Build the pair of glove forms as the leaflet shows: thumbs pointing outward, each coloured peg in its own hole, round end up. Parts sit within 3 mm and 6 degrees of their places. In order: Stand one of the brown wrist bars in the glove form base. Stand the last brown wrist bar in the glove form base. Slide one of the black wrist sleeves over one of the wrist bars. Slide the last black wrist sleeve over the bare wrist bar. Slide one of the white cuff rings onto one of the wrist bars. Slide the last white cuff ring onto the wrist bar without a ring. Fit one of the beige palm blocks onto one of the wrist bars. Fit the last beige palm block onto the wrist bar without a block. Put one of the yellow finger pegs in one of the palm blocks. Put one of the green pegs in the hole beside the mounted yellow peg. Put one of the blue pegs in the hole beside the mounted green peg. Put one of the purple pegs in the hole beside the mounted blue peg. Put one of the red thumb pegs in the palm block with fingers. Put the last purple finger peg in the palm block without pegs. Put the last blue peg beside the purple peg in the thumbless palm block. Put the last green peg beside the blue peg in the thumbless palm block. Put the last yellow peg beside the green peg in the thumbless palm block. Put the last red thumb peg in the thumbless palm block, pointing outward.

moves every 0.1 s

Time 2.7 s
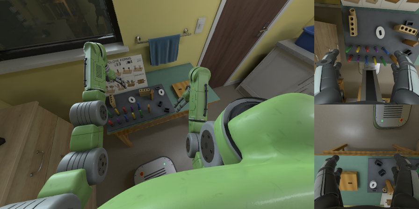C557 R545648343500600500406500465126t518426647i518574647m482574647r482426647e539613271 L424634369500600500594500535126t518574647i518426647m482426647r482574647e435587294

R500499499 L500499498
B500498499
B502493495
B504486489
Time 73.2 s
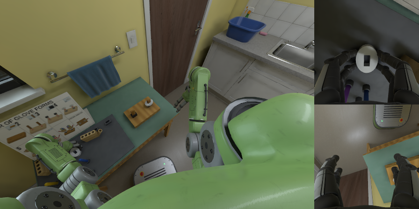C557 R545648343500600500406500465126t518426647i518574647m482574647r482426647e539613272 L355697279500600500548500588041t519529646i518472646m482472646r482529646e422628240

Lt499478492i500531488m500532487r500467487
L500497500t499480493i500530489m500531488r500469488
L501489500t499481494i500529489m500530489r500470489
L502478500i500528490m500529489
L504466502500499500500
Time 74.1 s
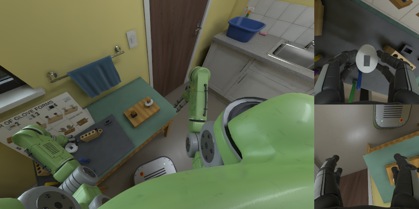C557 R545648343500600500406500465126t518426647i518574647m482574647r482426647e539613272 L362675284499600500543500590041t518529646i518472646m482471646r482529646e425622240

L536470526499488499500
L542477529499486499500
L544483531500484499500
L546488532500483499500
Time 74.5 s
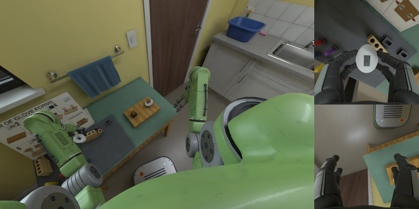C557 R545648343500600500406500465126t518426647i518574647m482574647r482426647e539613272 L376665294499600500527500596041t518529646i518472646m482471646r482529646e430620241

L547491533500482499500
L547495533500481499500e510496508
L547498533500481499500e509498510
L547500533501481500500e508502513
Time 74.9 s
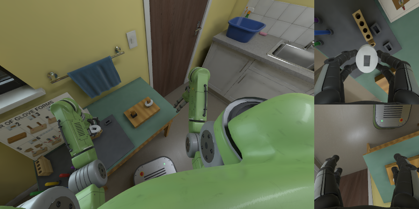C557 R545648343500600500406500465126t518426647i518574647m482574647r482426647e539614272 L398663310500600499497501600041t518529646i518472646m482471646r482529646e435620245

L546501533501480500500e507505516
L546501532501480499500
L547501533501481499500
L547502533501482499500
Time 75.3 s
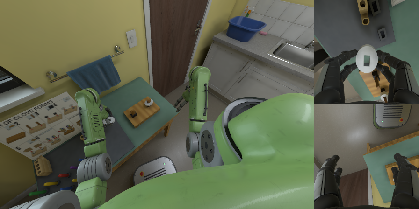C557 R545647343500600500406500465126t518426647i518574647m482574647r482426647e539612272 L418662324499600499469500595041t518529646i518472646m482471646r482529646e438620253

L547502533501482499500
L546502532501483500500
L546502532501484500500
L543502530501486499500
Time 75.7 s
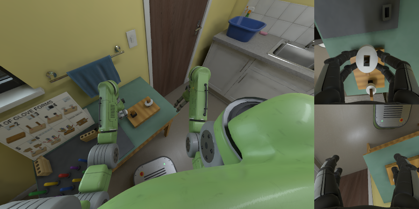C557 R545647343500600500406500465126t518426647i518574647m482574647r482426647e539613271 L438663338499600499446500584041t518529646i518472646m482471646r482529646e443621264

L537502526501488499500
L526505518501492499500
L514507510501496499500
L505505503
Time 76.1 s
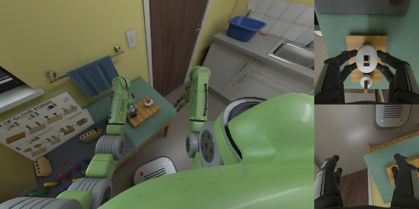C557 R545647343500600500406500465126t518426647i518574647m482574647r482426647e539613271 L449665346500600499436500577041t518529646i518472646m482471646r482529646e447621272

L501500500501500500500
hold
hold
hold
hold
